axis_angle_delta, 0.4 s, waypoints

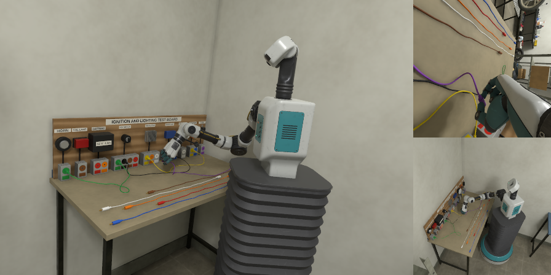R 478 -381 67, 54 -30 -78, 10 95 -29, 2, tips 18 34 106, 19 58 108, 7 45 63, -10 43 56, -22 42 51. Base. Camera 367 1029 555, -8 -97 -22, -99 5 12

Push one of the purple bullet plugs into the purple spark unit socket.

position: -1.9 -10.5 0.1; rotation: -0.31 0.11 -0.94 26.3; gripper: 0.1; thumb: 0.0 0.4 -0.2; index: 0.1 -0.5 -0.2; middle: 0.0 0.0 0.0; ring: 0.0 0.0 0.0; little: 0.0 0.0 0.0
base: 0.0 0.0 0.0
